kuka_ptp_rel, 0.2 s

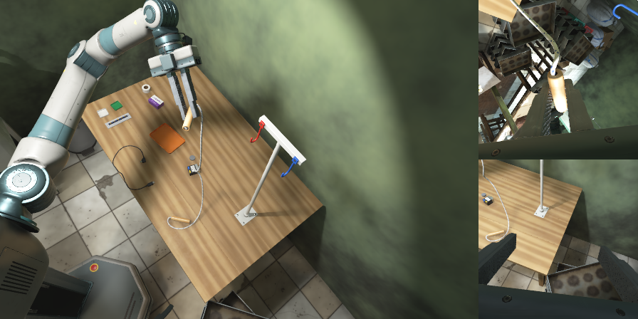R joints 60 27 -44 128 -112 83 18, 551 22 534, 33 68 -66, 90 -43 0, 128. L joints 78 97 -37 99 -45 90 -73, 418 516 761, 47 -63 -62, 86 16 49, 20. Torso joints 911. Camera 564 32 1423, 2 50 -87, 97 20 13

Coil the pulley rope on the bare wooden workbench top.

R: PTP_REL {A1 0.00, A2 -0.05, A3 -0.04, A4 -0.19, A5 0.00, A6 -0.05, A7 -0.13}
L: PTP_REL {A1 -2.37, A2 3.79, A3 1.27, A4 8.90, A5 -2.33, A6 -1.79, A7 10.91}
L: GRIP(0.0)
